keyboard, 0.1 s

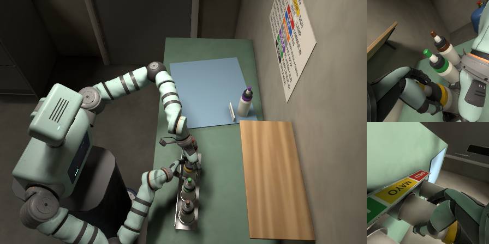R 30 1210 543, 85 53 -6, 7 0 100, 50, tips 13 7 105, 18 70 105, 3 70 105. L 33 1127 538, -1 100 1, -65 -1 76, 50, tips 13 -8 104, 20 -70 105, 5 -70 105. Base. Camera 1306, 0 83 55, 100 0 0

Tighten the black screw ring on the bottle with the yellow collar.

R> x15 L> q12 x1
